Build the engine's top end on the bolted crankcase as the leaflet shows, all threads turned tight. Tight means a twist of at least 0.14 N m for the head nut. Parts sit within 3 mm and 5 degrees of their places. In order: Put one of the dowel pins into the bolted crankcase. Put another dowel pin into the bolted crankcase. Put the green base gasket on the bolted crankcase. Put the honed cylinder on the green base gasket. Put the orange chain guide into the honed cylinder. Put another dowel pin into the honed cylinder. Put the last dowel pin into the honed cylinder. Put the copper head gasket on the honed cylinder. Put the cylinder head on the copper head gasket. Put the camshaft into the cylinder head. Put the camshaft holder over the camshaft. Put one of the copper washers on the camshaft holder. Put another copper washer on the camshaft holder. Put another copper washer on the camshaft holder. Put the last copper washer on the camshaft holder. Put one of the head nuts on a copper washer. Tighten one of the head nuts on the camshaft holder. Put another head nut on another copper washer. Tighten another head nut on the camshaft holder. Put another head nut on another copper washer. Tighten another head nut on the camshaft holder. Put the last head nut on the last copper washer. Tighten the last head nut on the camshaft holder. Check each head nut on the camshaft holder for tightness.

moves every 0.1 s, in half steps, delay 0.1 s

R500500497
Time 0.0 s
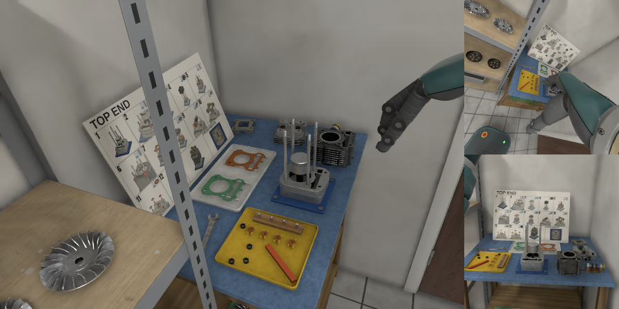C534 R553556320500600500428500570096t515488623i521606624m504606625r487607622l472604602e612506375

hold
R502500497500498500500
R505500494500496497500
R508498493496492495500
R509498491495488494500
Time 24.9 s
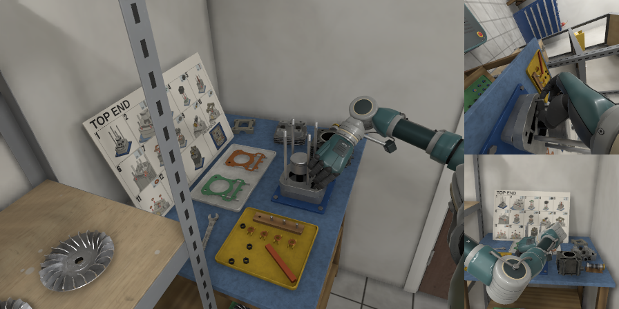C534 R543644417446584510459485410000t517536607i519554608m506544568r490541561l478540555e627613375

Rt501504498i500497498r500500499
Rm500500499l500500499
hold
R500498498r500500499
R502500500
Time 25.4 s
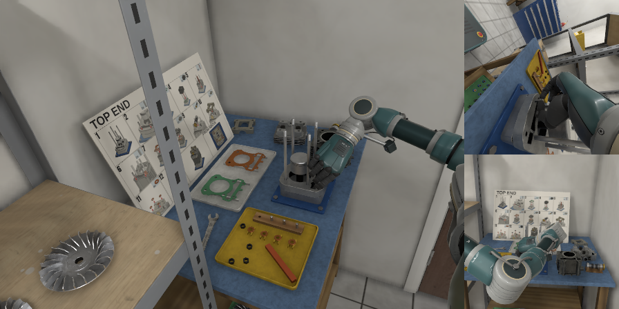C534 R543644417446584510459485410000t517535606i519553608m506544567r490541560l478540554e627613375

Ri500498499
R500500500
R500502500t501503499m500500501r500500501
R500502498l501500501
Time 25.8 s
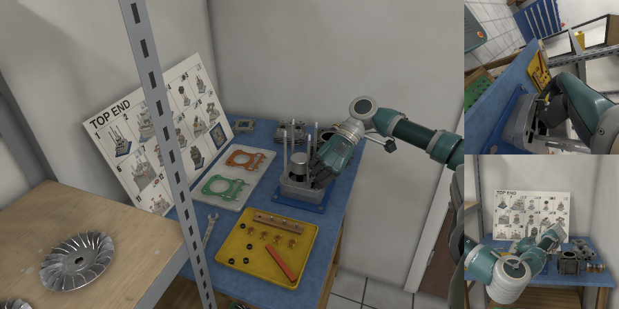C534 R543644418446584510460485410000t517536606i519553608m506544567r490541559l478540554e627613375

R500504498
R498504498
hold
R498502498
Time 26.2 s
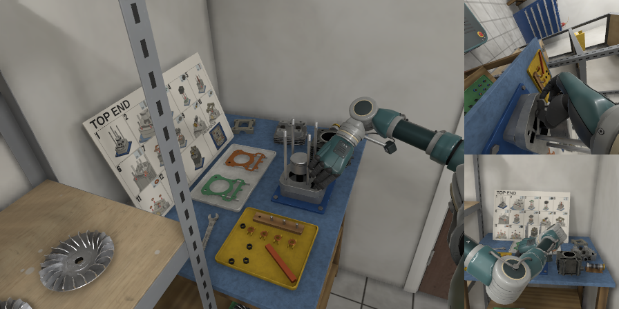C534 R543645418446584510459485410000t518536606i519554608m506544568r490541560l479540555e627613375

hold
Rt501504498i500497498
Rm500500499r500500499l500500499
hold
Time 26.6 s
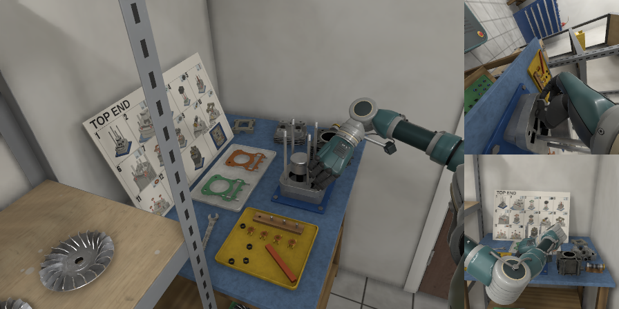C534 R543645418446583511459485410000t518536606i519554608m506544568r490541560l479540555e627614374

hold
hold
Re501492506
R498500498
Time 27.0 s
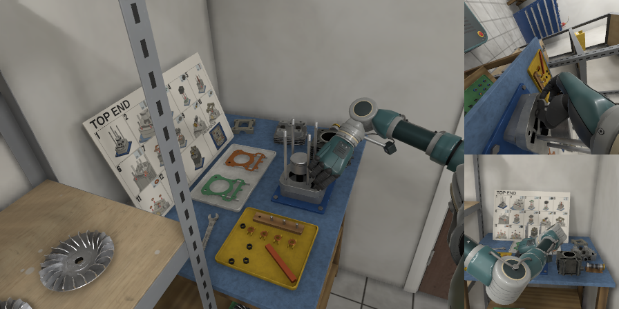C534 R543645418446584511459485410000t518536606i519553608m506544567r490541559l479540554e627614374

hold
hold
Rt500502499i500498499
Rt500501500i500499500
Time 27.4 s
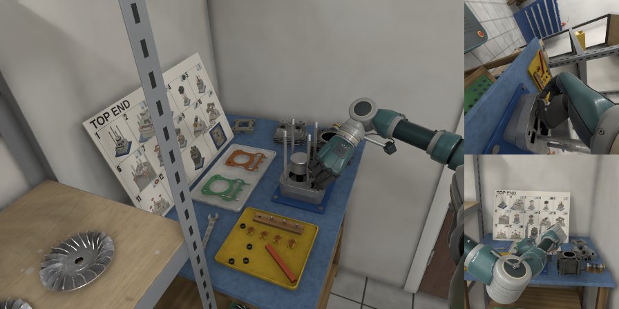C534 R543646418446584511459485410000t518536606i519553608m506544567r490541559l479540554e627613375

Rt500499500i500501500
Rt500498500i500502500
Rt500497500i499503499
Rt500497500i499503500
